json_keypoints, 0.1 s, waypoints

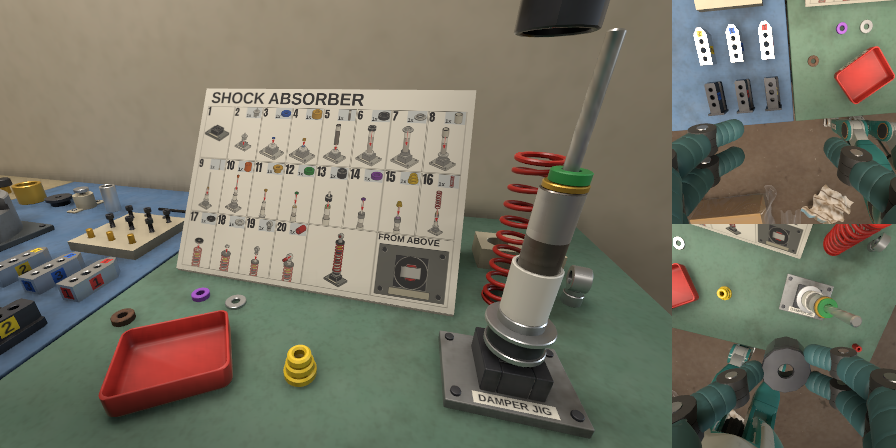R 408 0 333, 2 0 -100, 44 -90 1, 29, tips 0 -23 145, 12 23 146, -12 23 147. L 316 464 308, 0 0 -100, 0 -100 0, 60, tips 0 39 145, 12 -38 146, -12 -38 146. Base. Head 22 25. Camera 193 34 276, 84 34 -42, 37 -93 0
{"right": {"points": [406.5, 0.2, 452.5, 397.7, 22.1, 332.3, 419.1, -22.1, 332.7], "thumb": [0.0, -23.4, 145.1], "index": [11.5, 22.6, 146.4], "middle": [-11.5, 23.1, 146.6]}, "left": {"points": [316.3, 464.1, 427.6, 316.2, 424.4, 307.5, 316.3, 504.0, 307.6], "thumb": [0.0, 39.0, 145.3], "index": [11.5, -37.7, 146.1], "middle": [-11.5, -37.7, 146.1]}, "base": [0.0, 0.0, 0.000], "head": [0.380, 0.431]}

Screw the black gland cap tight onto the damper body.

{"right": {"points": [419.4, -11.4, 467.5, 411.3, 2.7, 347.3, 429.3, -26.9, 347.6], "thumb": [0.0, -8.1, 139.7], "index": [11.5, 9.8, 142.6], "middle": [-11.5, 9.5, 142.7]}, "left": {"points": [315.6, 464.0, 428.4, 315.4, 423.6, 308.5, 315.5, 503.7, 308.3], "thumb": [0.0, 39.3, 145.4], "index": [11.5, -38.0, 146.1], "middle": [-11.5, -38.0, 146.1]}, "base": [0.1, 0.2, -0.001], "head": [0.372, 0.431]}
